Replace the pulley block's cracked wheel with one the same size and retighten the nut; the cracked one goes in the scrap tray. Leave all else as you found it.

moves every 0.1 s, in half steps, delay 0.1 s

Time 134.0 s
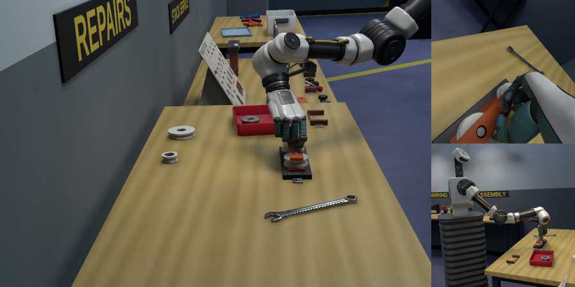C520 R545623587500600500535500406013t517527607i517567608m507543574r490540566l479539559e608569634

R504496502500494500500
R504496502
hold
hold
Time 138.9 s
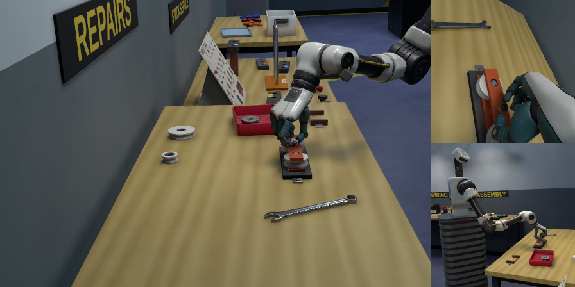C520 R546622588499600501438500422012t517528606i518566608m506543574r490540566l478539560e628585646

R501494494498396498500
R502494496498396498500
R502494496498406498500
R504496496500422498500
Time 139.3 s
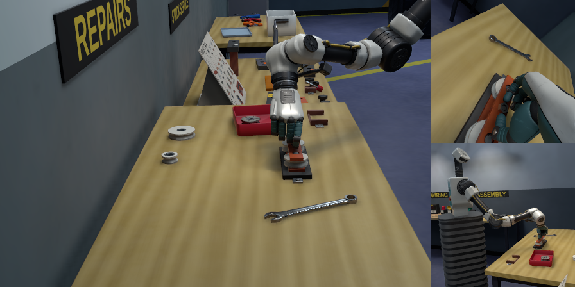C520 R545623587500600500515500401012t517528606i518566608m506543574r490540566l479539560e611572638

R506496499500448500500
R506496501500476500500
R504496502
hold
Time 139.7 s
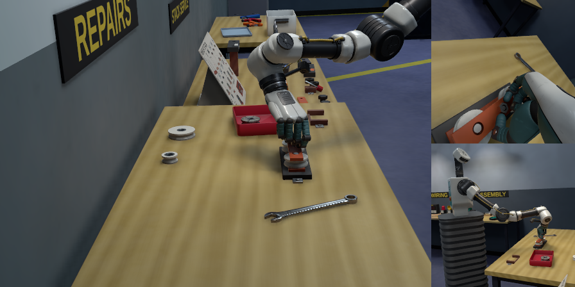C520 R546623586500600500544500410012t517528606i518566608m506543574r490540566l479539560e607566631

hold
Rt500505501i500495500
R502496498500502502500
R502496498500504502500t500504500i500495500
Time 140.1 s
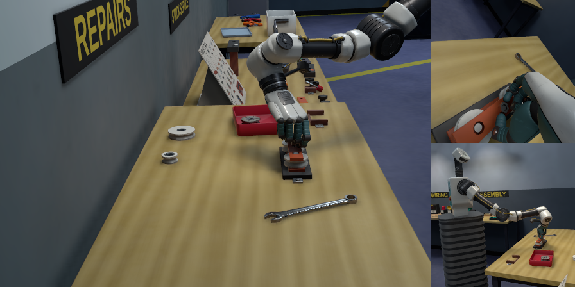C520 R546623586500600500544500410009t517529607i518564608m506543574r490540566l479539560e607566631

R504496500500506500500i501494500
R504496500500514500500t500497499
R504496502500528500500t500498499i500499499
R502496504500558500500t501503498i500497497m500500499r500500499l500500499
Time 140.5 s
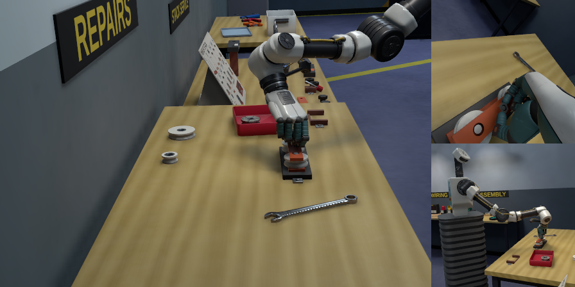C520 R546623586500600500540500408006t517530607i518560609m506543574r490540566l479539560e608568632

R502498504500586500500t501507497i501494495m500500497r500500497l501500497
R502498504500602500500t502509497i502491495
R504496502500604502500t501507497m500500497r500500497
R504496502500606502500t501508497i502490496m500500497r500500497l501500497
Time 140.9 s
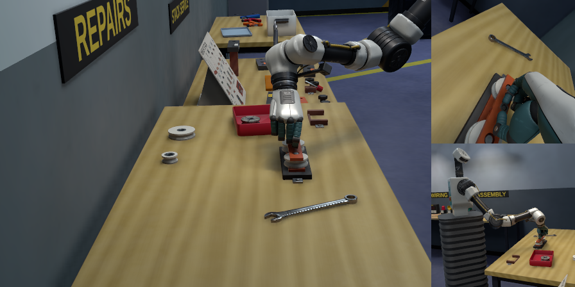C520 R545623587501600501487501401004t517532605i518560607m506543572r490540564l479539557e618578644

R504496502500610502500m500500497
R504496500500610502500m500500497r500500497
R504496500500610502500m500500497r500500497l500500498
R504496500500612502500m500500497l500500498
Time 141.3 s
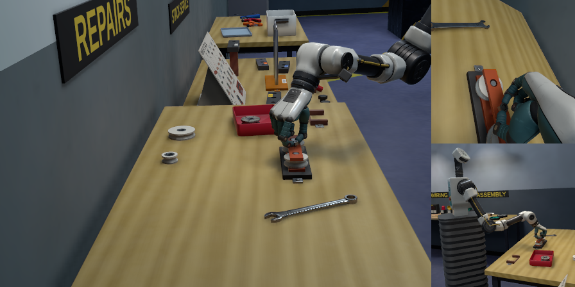C520 R546623588501600500423501436004t518533606i519560608m506543568r490540561l479539555e631587643

R504496500502614502500
R504496500502616500500m500500497r500501498l500501498
R504498498502614500500
R504498498502614500500
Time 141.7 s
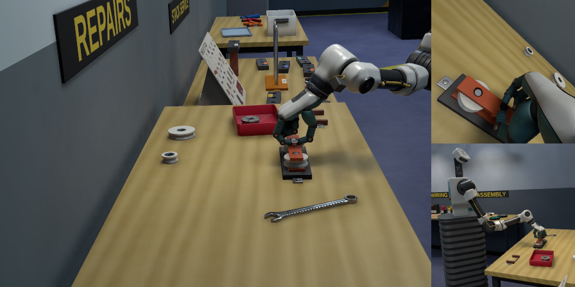C520 R546623588501600499400501510004t518533606i519559608m506543565r491540558l479539553e638589627

R504496498502614500500m500501499r499501499l500501499
R504496498502602500500
R504496498504580500500
R502496498502552500500r500502499l500501500
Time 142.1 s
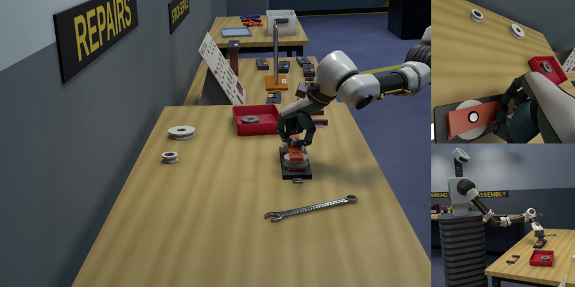C520 R547623588500600499436501577004t518533606i519559608m506544563r490541557l478541551e632580611

R502496500502524500500
hold
hold
R502496500500500498500
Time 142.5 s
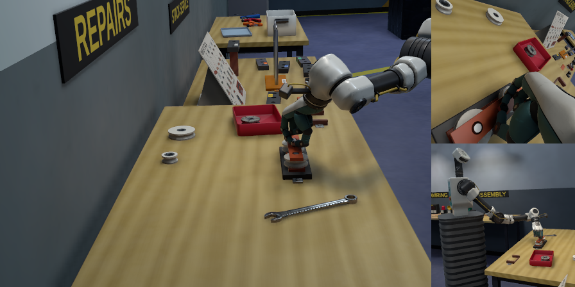C520 R547623588499600500455499589004t518533606i519559608m506544563r490543556l478542551e628576606

Rt500504498i500496498
R502496500500498498500t500499500i500500501
R502494500500490498500t500497501i500502500
R502494502500474500500t500495500i500504499
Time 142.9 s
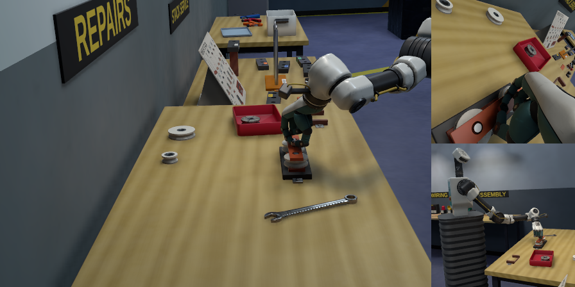C520 R547623587500600500455500589005t518532606i518560608m506544563r490543556l478542551e628575606

R502494502500440500500t499494500i499507499m500499503r500499502l500499502
R502496500500408500500t500495499m500500506r500499504l501498503
R502496500500392500500t500499500i499503500m500500506r500497505l501498506
R500496500500386500500m500500506r500499506l500499504
